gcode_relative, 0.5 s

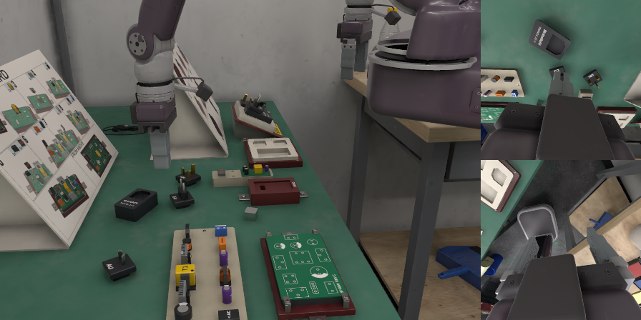R 294 -306 191, 0 0 -100, 0 -100 0, 94. L 495 206 92, -1 0 -100, 44 -90 0, 4. Base. Camera -36 801 422, 47 -79 -39, -86 -51 -1

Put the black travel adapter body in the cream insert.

T1 G91 G1 X0.1 Y0.1 Z0.0
T2 G91 G1 X17.3 Y32.7 Z-7.3 A0.5 B-0.2 C42.9 S58.4
